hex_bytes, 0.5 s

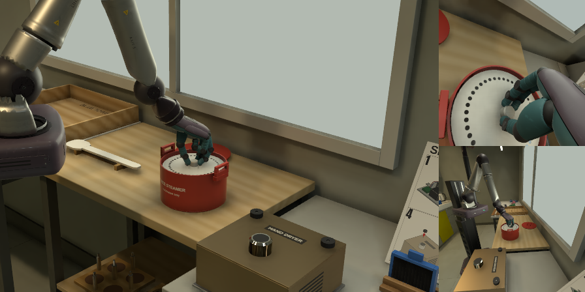R -50 625 1466, 3 100 1, 94 -3 33, 13, tips 15 30 124, 24 57 126, 6 60 125, -10 43 56, -22 42 51. Base. Camera 735, 1 37 93, 100 -2 0

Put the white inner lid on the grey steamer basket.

7FF7FE82D800800800D0B7DD6FA84381B8A682A80088B82C800800800800800800800800800
